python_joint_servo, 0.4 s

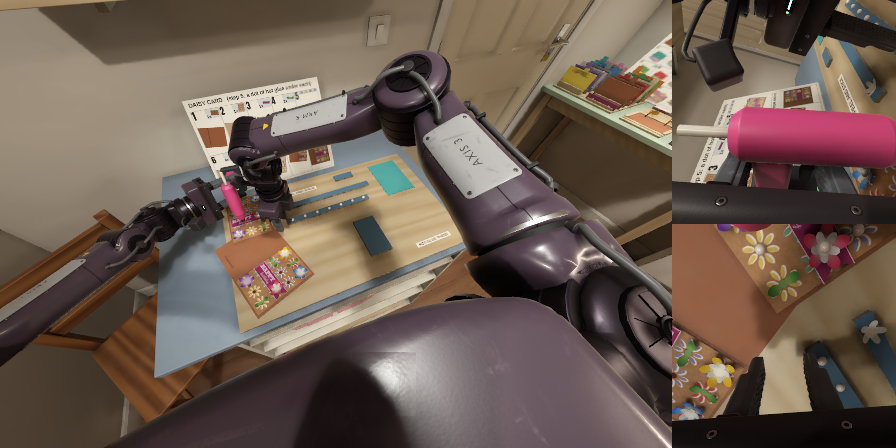R joints 100 7 -118 74 -67 17 98, 536 -27 60, -1 0 -100, 87 -50 -1, 35. L joints 60 45 -83 79 -1 33 -15, 641 55 144, 39 -91 -11, -21 3 -98, 48. Torso joints 699. Base. Head -23 55. Camera 123 -27 599, 53 -22 -82, -38 -92 0
right.servo_j([1.750, 0.124, -2.054, 1.294, -1.170, 0.298, 1.711])
right.gripper.move(0.035)
left.servo_j([1.045, 0.791, -1.446, 1.376, -0.015, 0.577, -0.269])
left.gripper.move(0.048)
torso.move(0.699)
base.move(0.000, 0.000, 0.000)
head.move(-0.395, 0.959)

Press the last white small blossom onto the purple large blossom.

right.servo_j([1.713, -0.009, -2.231, 0.899, -1.104, 0.505, 1.330])
left.servo_j([1.043, 0.791, -1.447, 1.376, -0.013, 0.577, -0.271])
left.gripper.move(0.047)
torso.move(0.700)
